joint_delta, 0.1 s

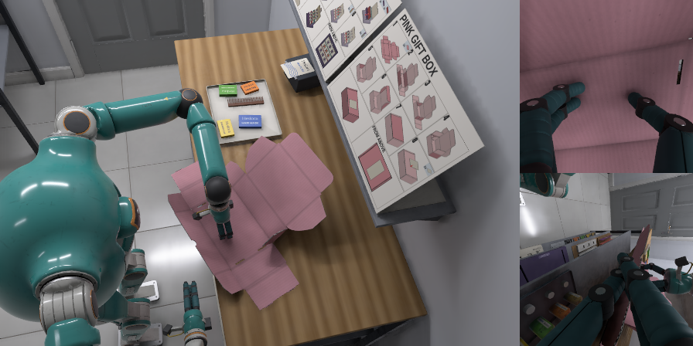R joints 15 85 -33 125 138 -38 -94, 290 -178 841, 1 88 -47, 1 47 88, 0, tips 0 24 142, 12 23 158, -12 21 157. L joints 90 39 -74 108 78 -87 6, 413 29 839, 2 0 -100, -15 99 -1, 59, tips 0 37 145, 12 -36 146, -12 -42 146. Torso joints 445. Base. Camera 334 -531 2120, 16 49 -86, 98 -21 7

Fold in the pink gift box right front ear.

R521513492487497472503500t500514491i500490499m500492499 L498498495500497500501501t500500500i500500500m500500500 B500500500
